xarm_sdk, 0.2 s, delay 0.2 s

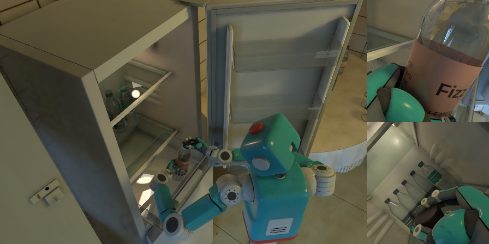R 289 278 1268, -21 94 28, 98 21 2, 12, tips 9 19 81, 16 37 81, 2 44 83, -7 30 39, -13 25 36. L 287 299 1134, 26 -83 -50, -96 -27 -6, 47, tips 10 -2 82, 13 -60 84, 2 -57 84, -9 -59 81, -19 -60 72. Camera -506 291 2143, 73 -1 -69, -8 -99 -7
right.set_servo_cartesian([289.4, 278.1, 1267.6, 3.7, -73.9, -81.5])
right.set_gripper_position(166)
right.move_thumb(9.0, 18.6, 80.9)
right.move_index(16.2, 37.3, 80.7)
right.move_middle(2.5, 44.5, 82.9)
right.move_ring(-6.8, 30.5, 39.5)
right.move_little(-13.2, 25.4, 35.6)
left.set_servo_cartesian([286.7, 298.8, 1133.6, -172.8, -60.0, -80.8])
left.set_gripper_position(629)
left.move_thumb(10.0, -1.8, 81.9)
left.move_index(12.7, -60.4, 83.6)
left.move_middle(1.6, -56.8, 84.0)
left.move_ring(-8.9, -58.7, 81.1)
left.move_little(-19.1, -59.9, 71.7)

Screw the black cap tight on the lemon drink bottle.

right.set_servo_cartesian([290.2, 278.5, 1267.2, -2.9, -73.4, -80.6])
right.set_gripper_position(0)
right.move_thumb(16.2, 55.3, 55.3)
right.move_index(13.2, 26.8, 74.8)
right.move_middle(2.6, 22.5, 68.9)
right.move_ring(-6.5, 29.0, 39.0)
right.move_little(-12.9, 25.5, 35.3)
left.set_servo_cartesian([290.5, 302.0, 1135.4, -160.3, -60.1, -69.5])
left.set_gripper_position(427)
left.move_thumb(13.0, -48.8, 65.9)
left.move_index(13.2, -46.3, 84.4)
left.move_middle(3.0, -40.8, 79.7)
left.move_ring(-8.0, -50.7, 80.1)
left.move_little(-18.4, -56.3, 72.6)
